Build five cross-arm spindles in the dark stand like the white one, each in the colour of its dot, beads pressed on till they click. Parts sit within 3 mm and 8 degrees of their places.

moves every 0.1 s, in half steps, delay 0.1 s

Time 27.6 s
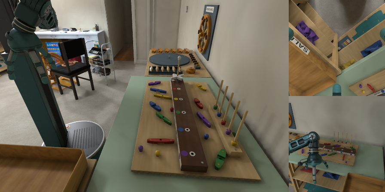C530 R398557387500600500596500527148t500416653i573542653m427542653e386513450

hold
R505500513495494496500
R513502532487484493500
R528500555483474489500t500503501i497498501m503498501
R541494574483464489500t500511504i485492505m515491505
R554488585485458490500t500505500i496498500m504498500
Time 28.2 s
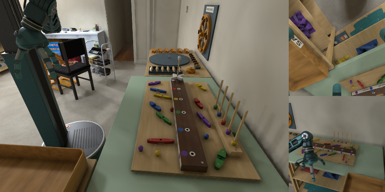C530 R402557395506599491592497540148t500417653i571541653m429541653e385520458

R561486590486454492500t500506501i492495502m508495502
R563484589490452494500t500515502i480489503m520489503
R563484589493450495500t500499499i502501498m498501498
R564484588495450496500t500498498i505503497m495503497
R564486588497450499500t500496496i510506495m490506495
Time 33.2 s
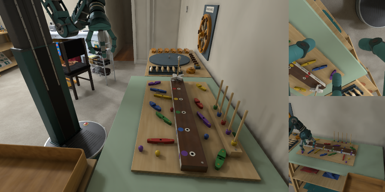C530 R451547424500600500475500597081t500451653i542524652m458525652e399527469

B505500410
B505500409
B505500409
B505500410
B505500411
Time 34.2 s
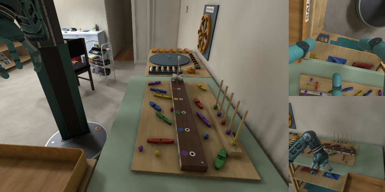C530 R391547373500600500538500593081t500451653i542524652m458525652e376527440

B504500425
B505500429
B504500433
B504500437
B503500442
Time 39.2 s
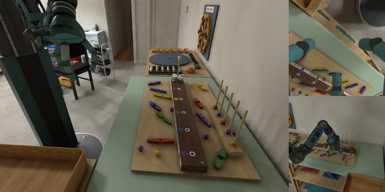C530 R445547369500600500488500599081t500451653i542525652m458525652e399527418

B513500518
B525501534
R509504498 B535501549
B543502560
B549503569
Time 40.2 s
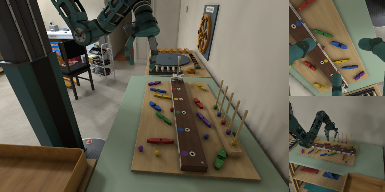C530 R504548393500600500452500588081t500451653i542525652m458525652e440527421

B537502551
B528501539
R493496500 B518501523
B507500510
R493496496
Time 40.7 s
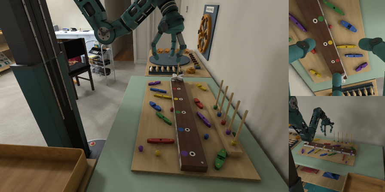C530 R525548408499600500440500580081t500451653i542525652m458525652e459527428

hold
R496498499
hold
hold
E503500
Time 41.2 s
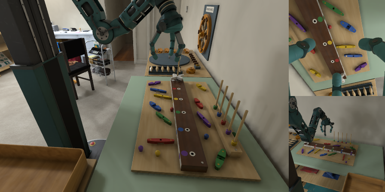C530 R524547408500600500440500580081t500451653i542525652m458525652e459527428

E521500
E552500
E586500
E611500
E618500
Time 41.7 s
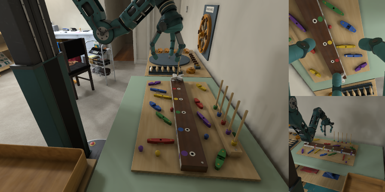C530 R524547408500600500440500580081t500451653i542525652m458525652e459527428

E606500
E576500
hold
hold
hold
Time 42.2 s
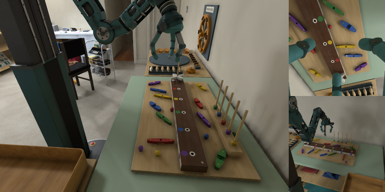C530 R524547408500600500440500580081t500451653i542525652m458525652e459527428

hold
hold
hold
R500498500t500501500i499500500m501500500
R500486500t500506500i495497500m505497500
R502476498t500512500i490494500m510494500
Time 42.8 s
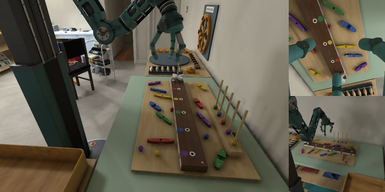C530 R524547408500600500440500580081t500451653i542524652m458525652e459527428

R517486492t500512500i490494500m510494500
R536508486498498500500t500512500i490494500m510494500
R550522484498496500500t500513500i490494500m510494500
R555526480498496500500t500512500i490494500m510494500
R557526480498496500500t500506500i490494500m510494500
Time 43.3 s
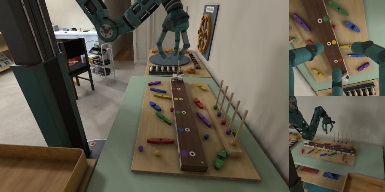C530 R530547406500600499439500579050t500468653i530517652m470517653e464524427

R555526480498494500500t500504500i495497500m505497500
R555526480498492498500i499499500m501499500
R555526480498492498500t500507498i494497497m506497497
R557526480498494498500t500501500i499499500m501499500
R557524480498494500500
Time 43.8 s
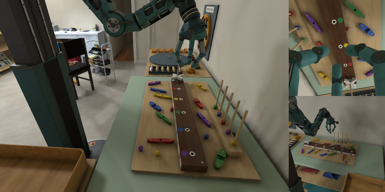C530 R545554400499600498434501575031t500477652i521512652m479512652e473518424

R557526480498494500500
R555526480498494498500
R553524481498494498500
R549522482498496498500
R544520485498496500500
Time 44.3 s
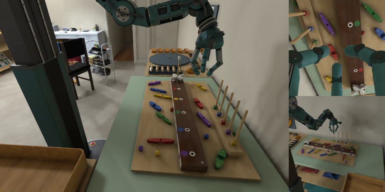C530 R560560395498600496430501572030t500477653i520512652m480512653e483508421

R536518486
R521510494
hold
hold
hold
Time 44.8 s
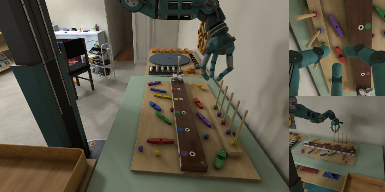C530 R567564392498600495429502570030t500477653i520512653m480512653e492497419

hold
hold
R500502500
R500512500e498514500
R500524500e498528500
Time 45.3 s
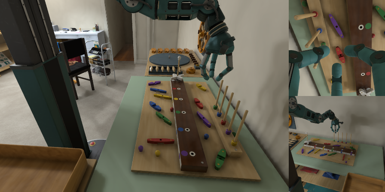C530 R567564393498600495429502570030t500477653i520512653m480512653e491497419

R500536500e498540500
R500546500e500544500
R500556500e500544500
R502558500e502542500
R502550500e500544500
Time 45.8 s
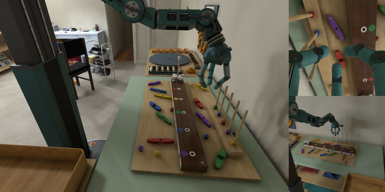C530 R567574393498600495429502570030t500477653i520512653m480512653e491507419

R500546500e498548500
R500546500e498550500
R500548500e498548500
R500546500e498548500
R500546500e498548500
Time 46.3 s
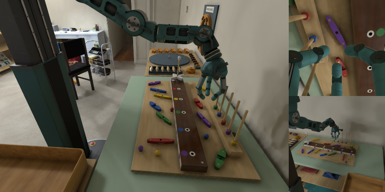C530 R567587393498600495429502570030t500477653i520512653m480512653e492519419

R500546500e498548500
R500548500e500548500
R500548500e500548500
R500544500e498548500
R500538500e498550500
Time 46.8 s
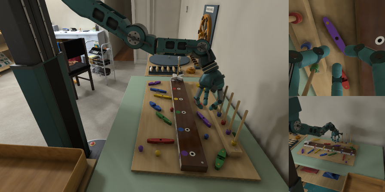C530 R567600393498600495429502570030t500477653i520512653m480512653e492531419

R500528500e496546501
R500516500
hold
hold
hold
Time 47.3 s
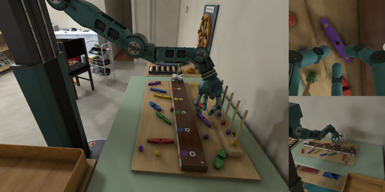C530 R567606393498600495429502570030t500477653i520512653m480512653e491539419

hold
R500504500
R498516500
R498528500500500498500
R498530500
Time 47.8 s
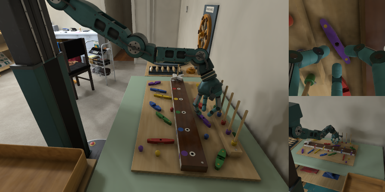C530 R567608393498600495429502570030t500477653i520512653m480512653e491539419

R498524498
R500516498
R498512500
R500506500
hold
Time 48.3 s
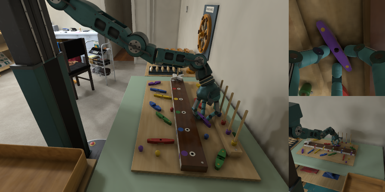C530 R566613392499600495429503570030t500477653i520512653m480512653e492538419

hold
Rt500503500i498499500m503499500
Rt500505500i496497500m504497500
Rt500506500
Rt500506500i495497500m505497500
Rt500501500i499500500m505497500
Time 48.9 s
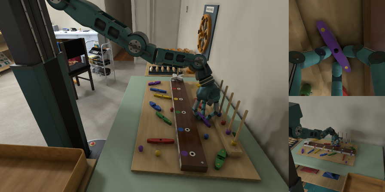C530 R566613392499600495429503570023t500481653i518510653m483510653e492538419

Rt500502499i496498498m503498499
Rt500505497i492496496m505497497
Rm504498497
Rt500504498
R500494500i493496497
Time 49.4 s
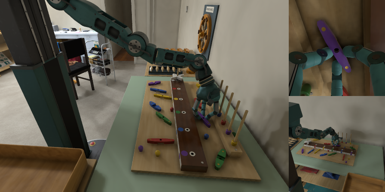C530 R566613392499600495429502570018t500484652i518510653m486508652e492538419

R500488500t500502499
R500482500
R500476500
R500470500
R500470500
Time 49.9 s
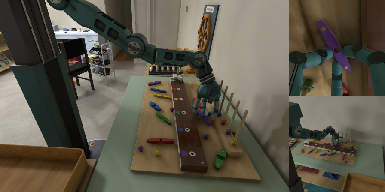C530 R566610392499600495429503570018t500484652i518510653m486508652e491540419

R500482502m503500499
R500492500m503500499
Rm503500498
R500500500m503500498
R500496500m503500499
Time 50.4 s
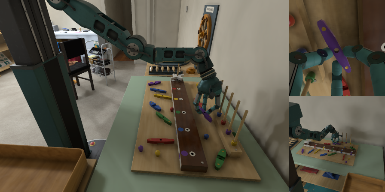C530 R566605392499600495429502570019t500484652i518510653m486508652e490541419

R496472501498498500500i493495496m503500499
R487448499m503500499
R458450496m504500499
R425466491500498502500m503500499
R402492490499496504500m503500499
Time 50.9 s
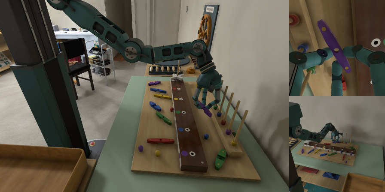C530 R563597392499600494428503570019t500484652i518510652m486508651e486546420

R393512487499496504500m503501499
R389528488499496504500m503501499
R389530488499498504500m503501499
R391528488499498504500m504501499
R393528487499500504500m504501499
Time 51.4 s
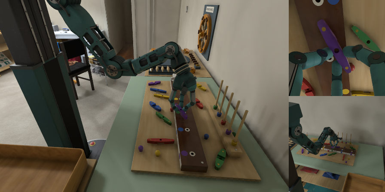C530 R536600389497600493426503567019t500484652i518510652m485508651e464565420

R398528489499502504500m504501499
R404526489499504504500m504501499
R421520492501504504500i492495496m504501499
R440514494500504502500m504501499
R467508497m503501499
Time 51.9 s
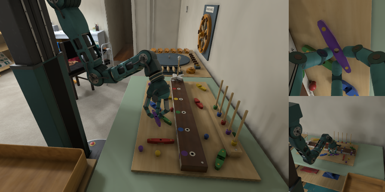C530 R511606386494600492427501569019t500484652i518510652m485508651e444575423

Ri493495497m504501500
R500500500500500502500i493495497m504501500
R502500500i493495497m504501499
R502502500i492495497m504501499
R500512500m504501498
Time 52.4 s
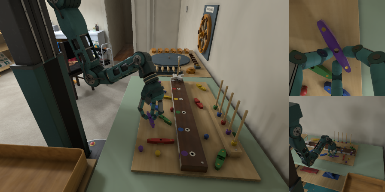C530 R506607386494600493428501569019t500484652i518510652m486508652e440575424

R500522500m504501499
R500524500m504501498
R502518500500502500500m503501499
R502512500m504501499
R500510500t500501500i494496497m503501499
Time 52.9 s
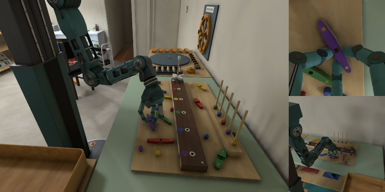C530 R506612386493600493428500570018t500484652i518510653m486508652e439576425

Ri498498499m501500500
Rt500499500i501500500m499500500
hold
Rt500498500i501501500m498501500
Rt500497500i502501500m497502500
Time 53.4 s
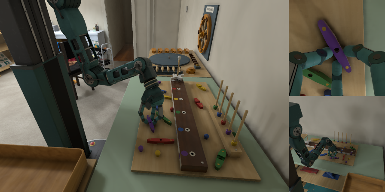C530 R506613386493600493429500570021t500483652i519511653m485509652e439576425

Rt500496500i503502500m496502500
hold
Ri500500499
Ri499500500
hold
R500490500
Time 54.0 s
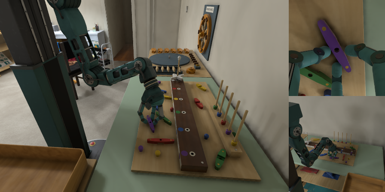C530 R506613386493600493429500570028t500479652i521512653m481511652e439576425

R500478500
R500472500t500499500
R500472500i499500499
R500480500t500498500
Rm499501501
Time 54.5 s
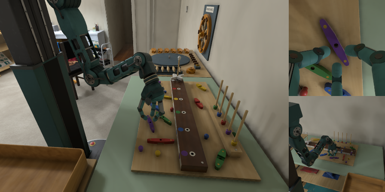C530 R506607386494600493429501570028t500478652i521512653m481511652e440575424

R500500500
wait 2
R500492500
R500482500
R500484500
hold
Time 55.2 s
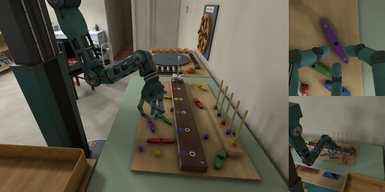C530 R506605386494600493429501570030t500477652i520512652m480512653e441575424

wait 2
Rt500509500i499500502m501500502
Rt500525500i503502506m502499505
Rt500544492i496498508m504498508
Rt500545486i495497507
Rt500532485m505497503
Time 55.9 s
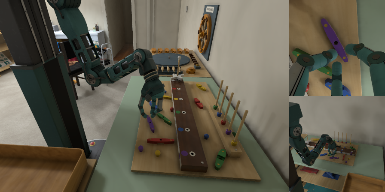C530 R506605386493600493429500570016t500500653i522513658m480512658e442575424

Ri495497501
hold
Rt500498502i497498497m503498498
Rt500492505i495497486m505497487
Rt500478512i497498468m505497468
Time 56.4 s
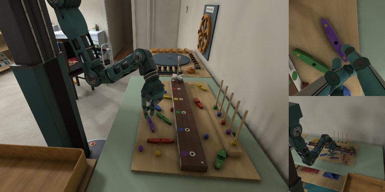C530 R506605386493600493429500570027t500531638i515509661m485508661e442575424

Rt500474512i504502457m496502459
Rt500482508i509505465m491505468
Rt500482510
Rt500488506i503502494m498501488
Rt500492503i501501497m498501494
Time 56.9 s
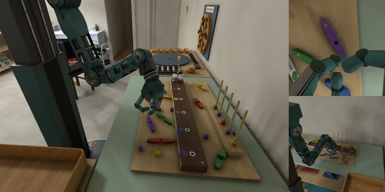C530 R506605386493600493429500570012t500507650i516509615m485509618e442575424

R502498500t500494502
R513482493500504500500
R526462488502510498500
R547448478503520495500
R563444471503528493500
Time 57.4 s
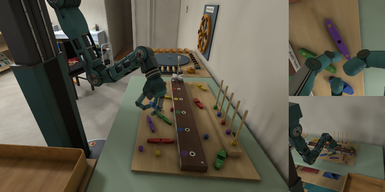C530 R509601385494600493431501572010t500500652i517510612m483510612e446574422

R569444467504534491500
R567446470504536491500
R561450471504536491500
R558452474504536491500
R556454474507536493500
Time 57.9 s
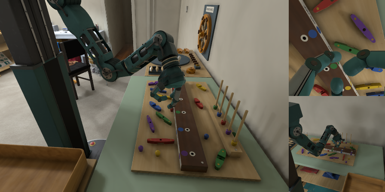C530 R526587377500600498455502589010t500500652i517510612m483510612e465564414

R557454472507536493500
R559454471507536493500
R559452471509536494500
R561448471509536494500
R565446470507536494500
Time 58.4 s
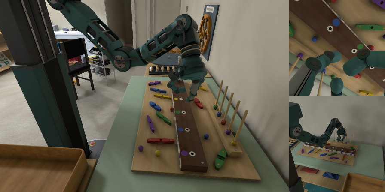C530 R541575370506600504486497599010t500500652i517510612m483510612e481548407

R563448471507532494500
R558454474507524496500
R538472484504514497500
hold
hold
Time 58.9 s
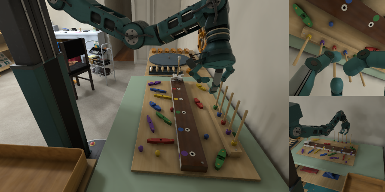C530 R556563363511599508510491599010t500500652i517510612m483510612e494525401

hold
hold
R500500500
hold
R498500498
hold
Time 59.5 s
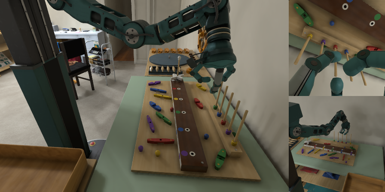C530 R556563363511599508511491599010t500500652i517510612m483510612e494525401

hold
hold
R500502500
R500512500e500510500
R500524502e500524500
R500538502e500536500
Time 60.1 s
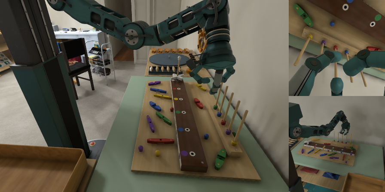C530 R556565363511599508511491599010t500500652i517510612m483510612e493526401

R502548500e500542500
R500552500e498546500
R500544500e500542500
R500538500e500540500
R500538500e500540500
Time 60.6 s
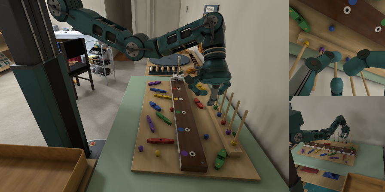C530 R556577363511599508511491599010t500500652i517510612m483510612e493537401

R500540500e500540500
R500540500e500540500
R500538500e500540500
R500538500e500540500
R500540500e500540500
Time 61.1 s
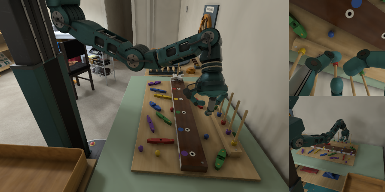C530 R556587363511599508511491599010t500500652i517510612m483510612e493547401

R500540500e500540500
R500540500e500540500
R500540500e500540500
R500538500e500538500
R500528500e502534500
